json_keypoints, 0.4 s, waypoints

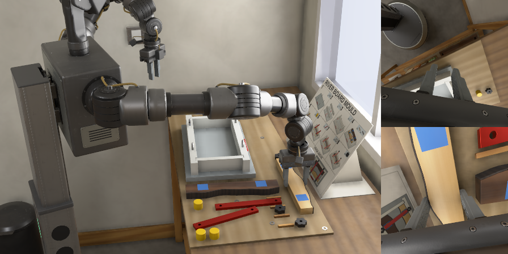R 659 -345 910, 0 0 -100, -95 31 0, 57. L 396 292 1136, 0 0 -100, 85 53 0, 29. Base. Camera -255 -1592 1904, 35 82 -45, 91 -41 -4
{"right": {"points": [659.1, -344.8, 1030.4, 695.5, -356.8, 910.4, 622.7, -332.8, 910.4]}, "left": {"points": [396.0, 292.2, 1255.8, 416.6, 304.8, 1135.8, 375.3, 279.1, 1135.8]}, "base": [0.0, 0.0, 0.000]}

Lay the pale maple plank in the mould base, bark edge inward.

{"right": {"points": [659.3, -344.6, 1046.2, 690.9, -355.1, 926.2, 627.6, -334.2, 926.2]}, "left": {"points": [396.0, 292.6, 1255.7, 416.7, 305.2, 1135.7, 375.3, 279.4, 1135.8]}}
